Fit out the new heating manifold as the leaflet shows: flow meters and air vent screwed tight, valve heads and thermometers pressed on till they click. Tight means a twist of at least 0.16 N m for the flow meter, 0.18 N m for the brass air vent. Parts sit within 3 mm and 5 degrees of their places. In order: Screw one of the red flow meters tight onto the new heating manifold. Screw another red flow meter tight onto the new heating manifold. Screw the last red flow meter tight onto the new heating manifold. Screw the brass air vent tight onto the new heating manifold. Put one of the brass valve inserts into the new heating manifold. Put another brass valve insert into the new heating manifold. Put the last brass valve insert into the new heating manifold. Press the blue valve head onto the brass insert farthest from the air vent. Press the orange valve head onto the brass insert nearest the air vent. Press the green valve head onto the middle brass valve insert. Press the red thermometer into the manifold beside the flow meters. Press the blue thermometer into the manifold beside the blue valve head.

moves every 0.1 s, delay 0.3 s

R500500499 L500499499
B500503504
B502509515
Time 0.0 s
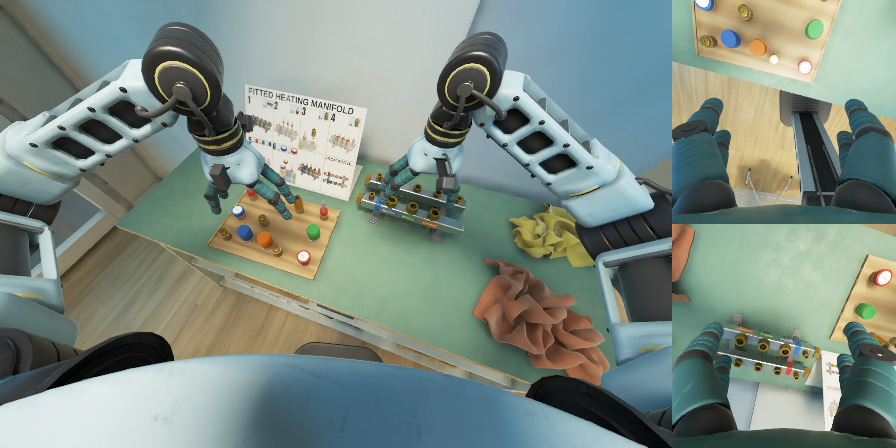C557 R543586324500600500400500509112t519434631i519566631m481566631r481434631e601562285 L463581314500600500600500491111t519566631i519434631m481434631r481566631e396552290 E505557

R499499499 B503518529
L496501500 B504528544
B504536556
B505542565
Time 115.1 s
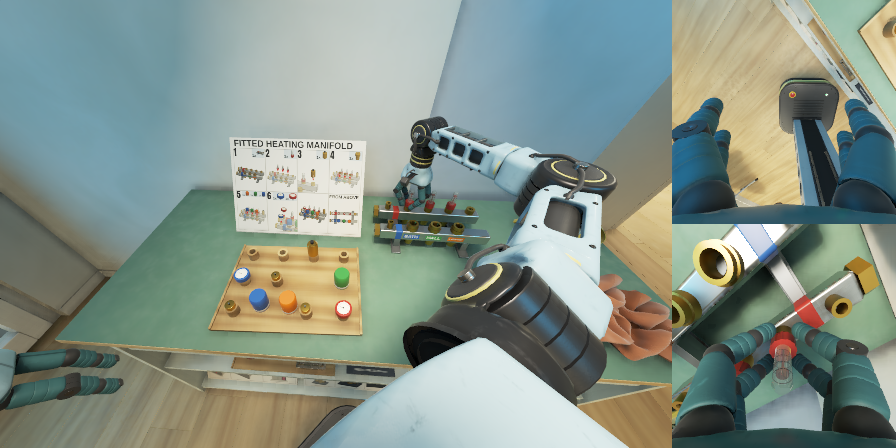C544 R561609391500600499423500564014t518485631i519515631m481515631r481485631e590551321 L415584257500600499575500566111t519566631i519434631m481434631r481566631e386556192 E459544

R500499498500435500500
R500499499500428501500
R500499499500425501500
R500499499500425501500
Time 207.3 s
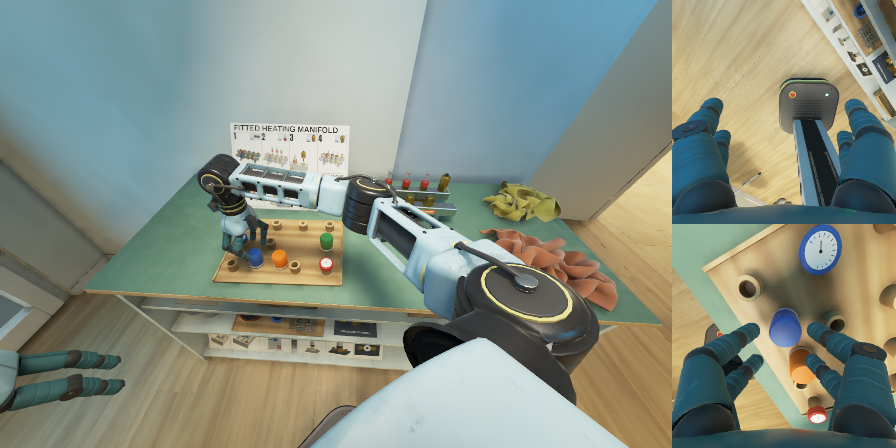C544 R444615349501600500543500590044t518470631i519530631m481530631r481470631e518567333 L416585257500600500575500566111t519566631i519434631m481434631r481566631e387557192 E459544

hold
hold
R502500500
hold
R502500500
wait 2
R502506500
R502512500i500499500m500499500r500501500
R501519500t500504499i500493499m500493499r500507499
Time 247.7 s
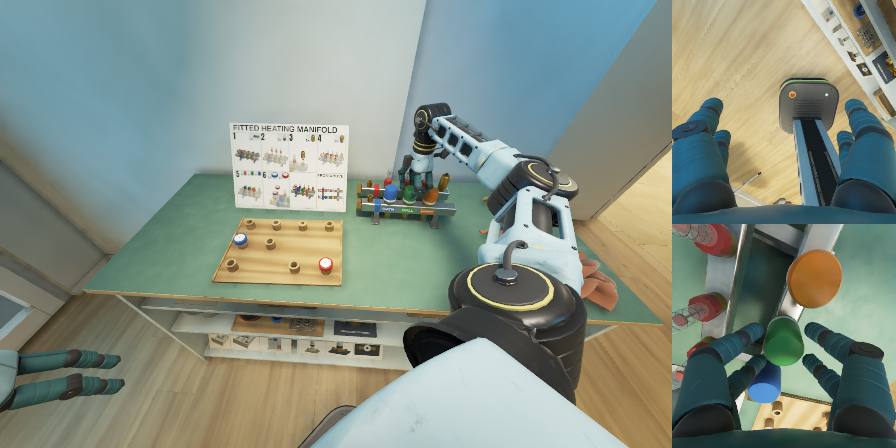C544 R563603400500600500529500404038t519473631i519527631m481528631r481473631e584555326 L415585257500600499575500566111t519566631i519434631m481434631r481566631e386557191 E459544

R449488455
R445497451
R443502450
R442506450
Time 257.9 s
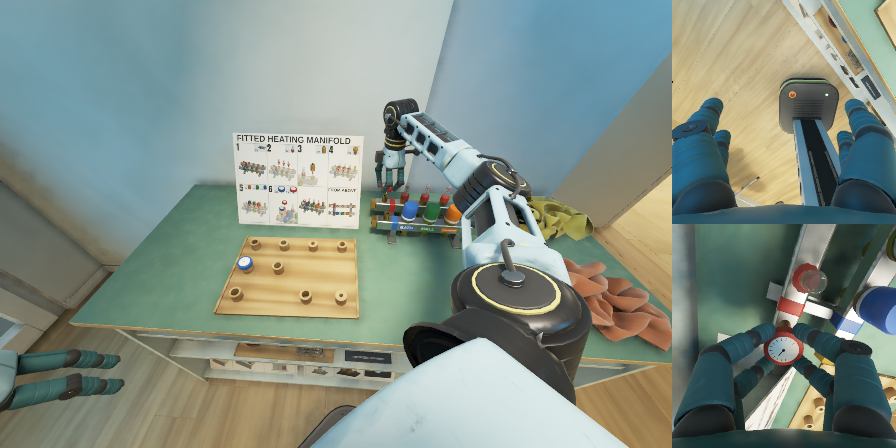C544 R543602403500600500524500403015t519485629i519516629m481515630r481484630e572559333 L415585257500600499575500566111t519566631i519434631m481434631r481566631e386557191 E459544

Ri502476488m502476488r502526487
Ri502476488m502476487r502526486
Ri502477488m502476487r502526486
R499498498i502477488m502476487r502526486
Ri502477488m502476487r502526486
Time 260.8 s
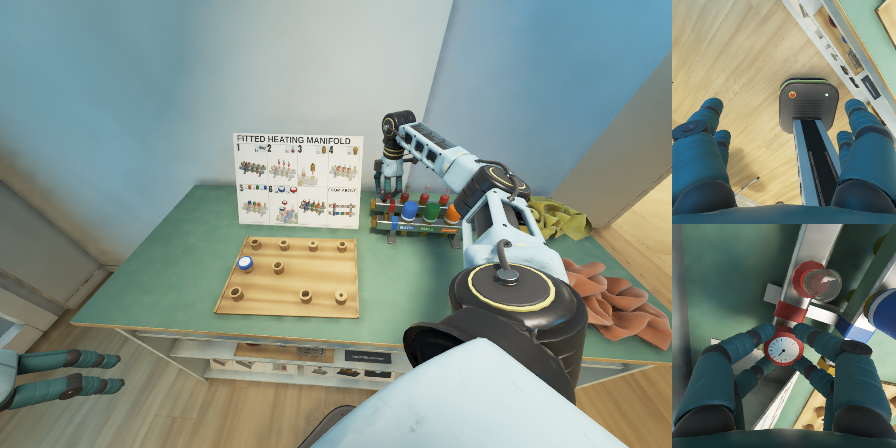C544 R543609403500600500523500403015t519485630i519516629m481516630r481484629e573561333 L415585257500600500575500566111t519566631i519434631m481434631r481566631e386557192 E459544

Rt499521489i500467480r500534479
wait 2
R500505500
R500502500
R500499500
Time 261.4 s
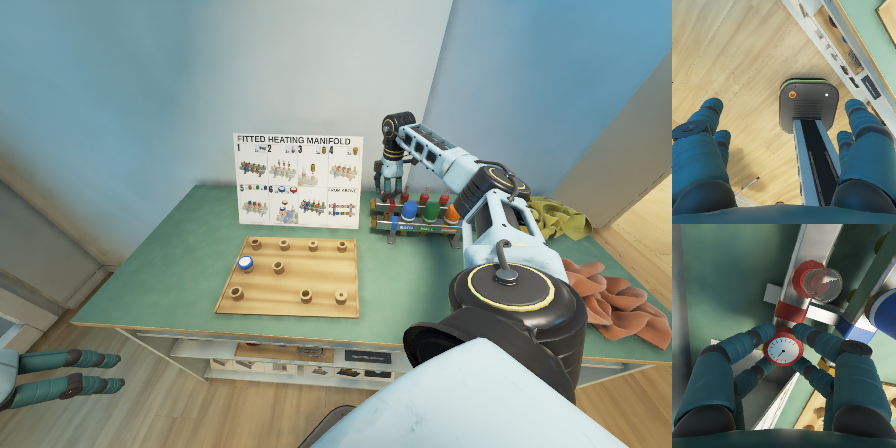C544 R543609403500600501523501403014t520485629i519515629m481515629r481484629e573561333 L415585257500600500575500566111t519566631i519434631m481434631r481566631e387557193 E459544

R500496499
R500496499
hold
hold
hold
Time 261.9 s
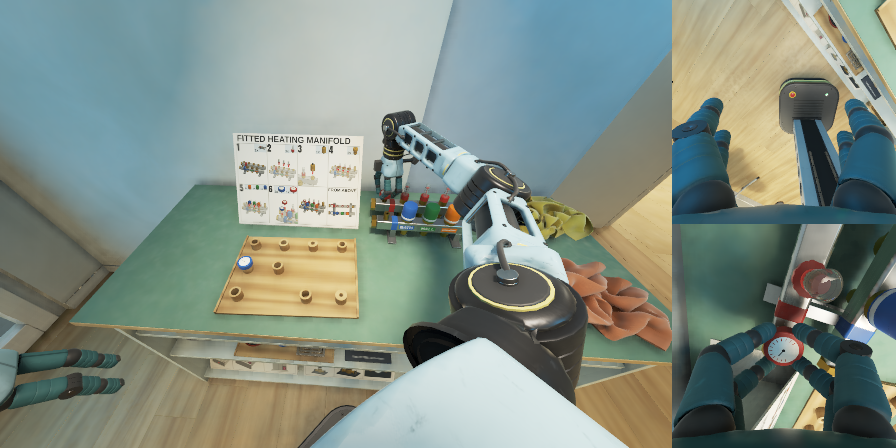C544 R543609403500600500524500403014t520485629i519515629m481515629r481484629e573561332 L415585257500600499575500566111t519566631i519434631m481434631r481566631e386557192 E459544

R500498498
hold
hold
hold
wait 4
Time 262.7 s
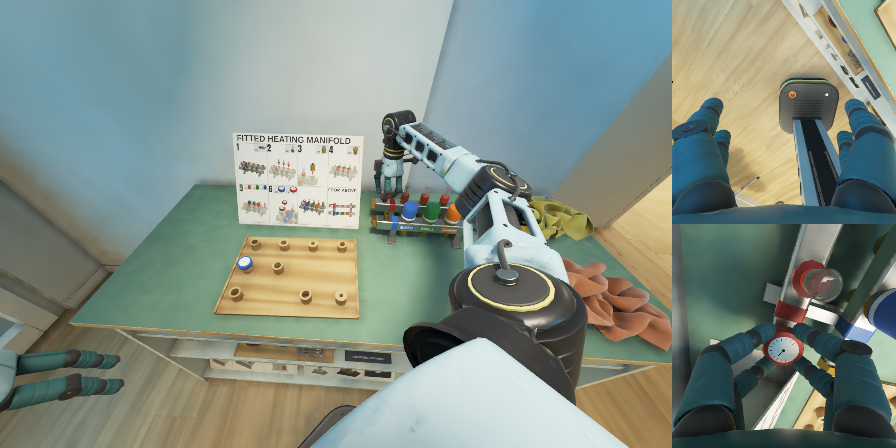C544 R543609402500600500523500403015t520485629i519516629m481515629r481484629e573561332 L415585257500600499575500566111t519566631i519434631m481434631r481566631e386557191 E459544

Rt499515493i500476487m500475487r500525487
Rt500504498i500492497m500492497r500508497
Rt500499500i500501500m500501500r500499500
R500499498t500497500i500503500m500503500r500497500
Rt499495500i500505500m500506500r500495500
Rt499492502i500507501m500508501r500493501
Rt499491502i500508501m500509501r500492501
R500499499t499493502i500505501m500506501r500495501
Rt499497501r500498501
hold
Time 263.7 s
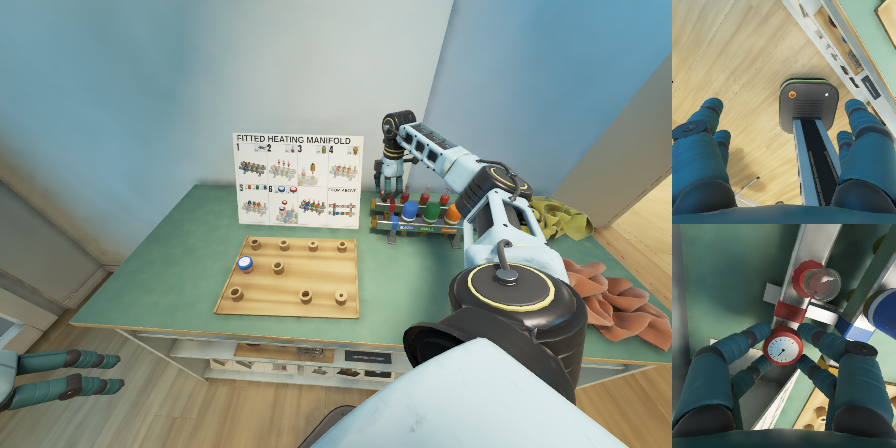C544 R543609402500600500523500403023t520481629i519520630m481520630r481479630e574561332 L415585257500600499575500566111t519566631i519434631m481434631r481566631e387557192 E459544

Rt500501500
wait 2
R499490498t500496500i500505501m500504501r500496500
R497481496500499500500
R486473484500495500500i500504500m500503500
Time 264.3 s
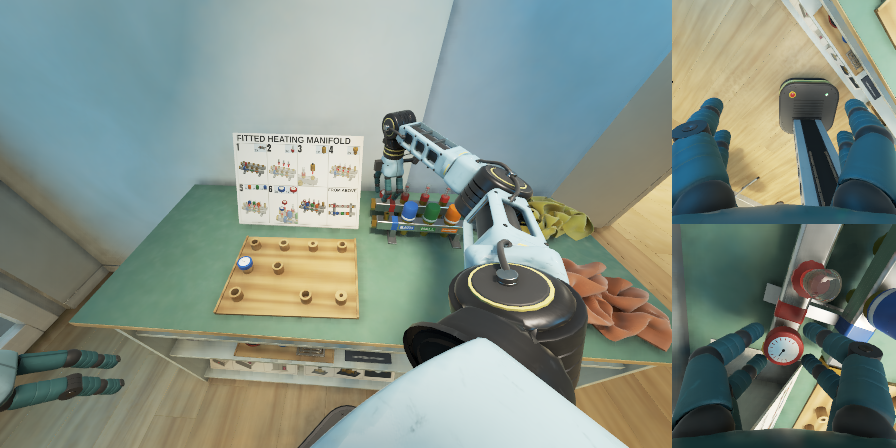C544 R543609402500600500523500403036t519474631i519526631m481526631r481474631e573561332 L416585257500600499575500566111t519566631i519434631m481434631r481566631e386557192 E459544

R474470470500489500500m500502500
R459473457500480500500
R449479448500471500500
R441487445499461500500
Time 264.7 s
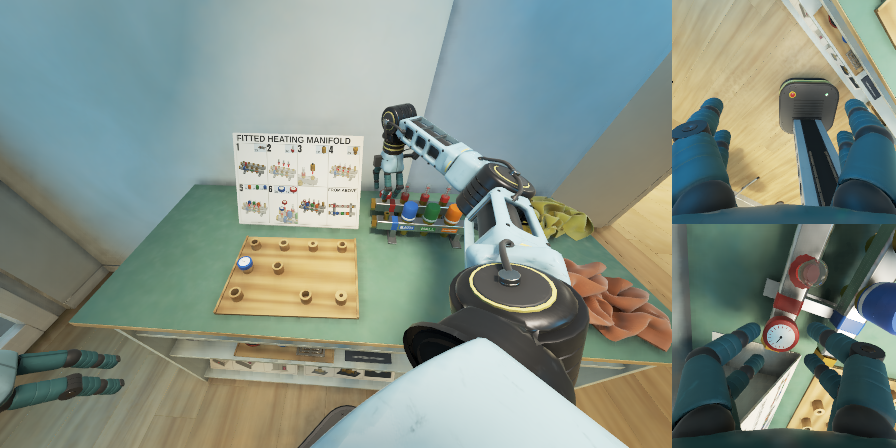C544 R541604400500600500526500403044t519470631i519530631m481530631r481470631e574560332 L415585257500600499575500566111t519566631i519434631m481434631r481566631e386557191 E459544

R437492445499453500500
R434496446499449500500
R433499448499446500500
R431501451499446500500
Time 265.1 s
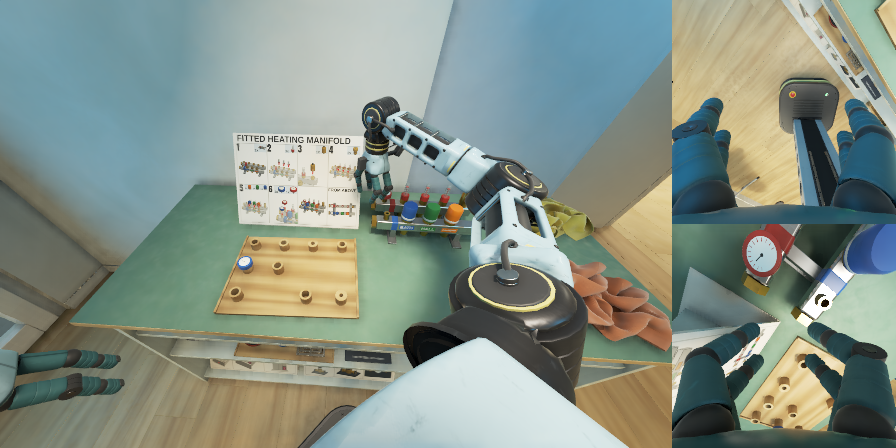C544 R526597385501600501555501416044t519470631i519530631m481530631r481470631e577559330 L415585257500600499575500566111t519566631i519434631m481434631r481566631e386557192 E459544

R429503453498445500500
R428505456499445501500
R426507458499445501500e448505513
R426509461499446501500e444501511
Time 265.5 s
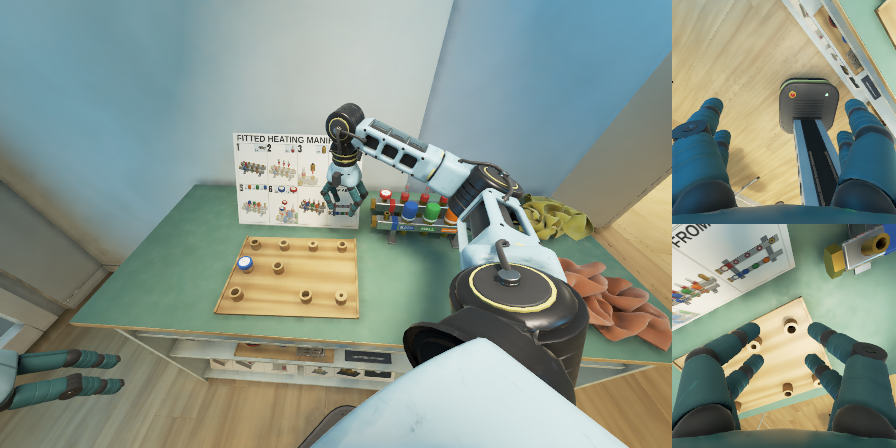C544 R505597370501600501592500460044t519470631i519530631m481530631r481470631e571561333 L415585257500600499575500566111t519566631i519434631m481434631r481566631e387557192 E459544

R425510463499446501500
R425513466500446501500
R424515469500446501500
R424519472500447501500
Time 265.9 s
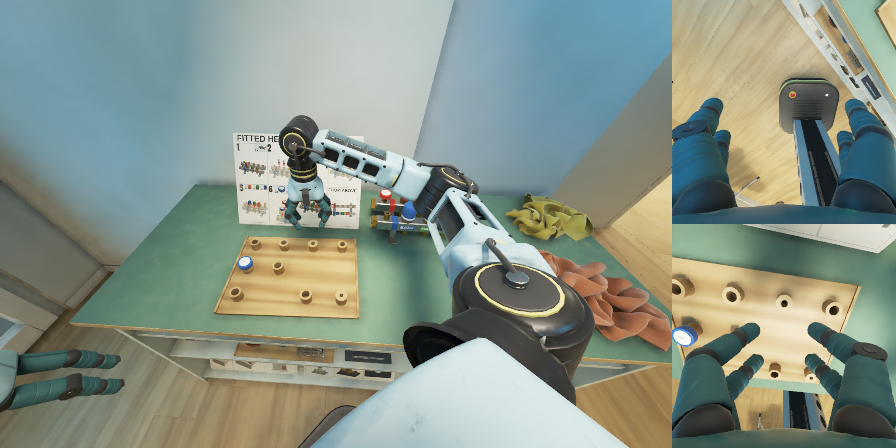C544 R482600357501600500598499519044t519470631i519530631m481530631r481470631e555564337 L416585257500600499575500566111t519566631i519434631m481434631r481566631e387557192 E459544

R425523476500448501500
R433527480501453501500
R444529485501460502500
R462527491501470502500
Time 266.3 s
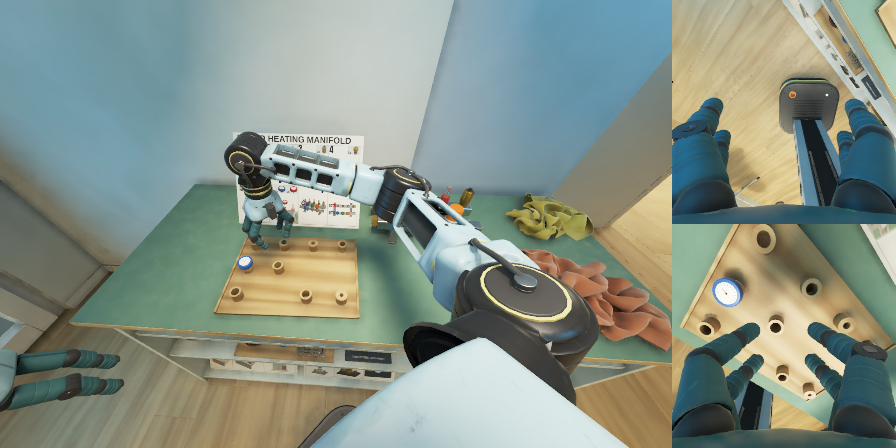C544 R461604349501600499576500565044t519470631i519530631m481530631r481470631e534565338 L416584257500600499575500566111t519566631i519434631m481434631r481566631e387557192 E459544

R478523495501479502500
R490515498
hold
hold
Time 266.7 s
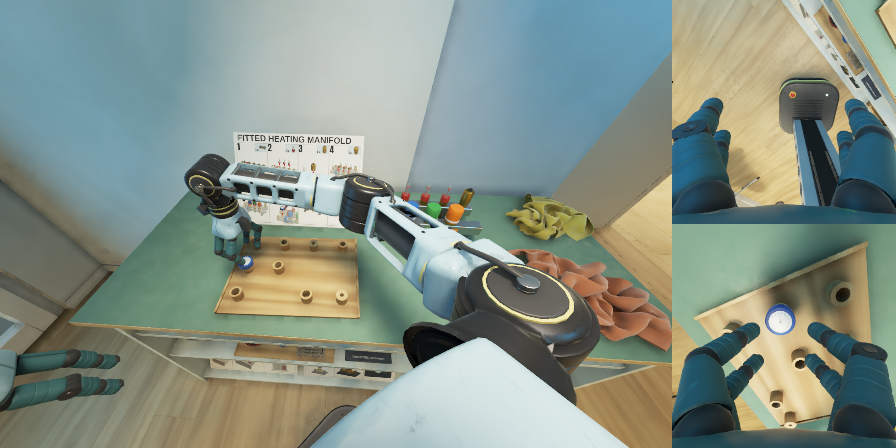C544 R441613343501600500536500593044t519470631i519530631m481530631r481470631e517566332 L416584257500600500575500566111t519566631i519434631m481434631r481566631e387556192 E459544

hold
R501500500500500500500
hold
hold
